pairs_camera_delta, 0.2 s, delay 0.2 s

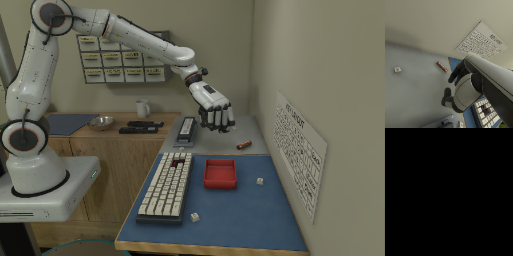R 87 17 921, 3 93 36, 76 21 -61, 8, tips 24 46 155, 25 88 157, 8 62 105, -14 57 94, -30 56 85. Base. Camera 412, -4 -93 -37

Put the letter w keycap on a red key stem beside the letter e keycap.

position x=+63 y=-34 z=+79 rotation rx=-0.4 ry=-27.6 rz=-12.2 grip=+1 thumb thumb_x=+0 thumb_y=+0 thumb_z=+0 index index_x=+0 index_y=+0 index_z=+0 middle middle_x=+0 middle_y=+1 middle_z=+0 ring ring_x=+0 ring_y=+0 ring_z=+0 little little_x=+0 little_y=+0 little_z=+0 | base forward=+0 left=+0 turn_left=+0.0
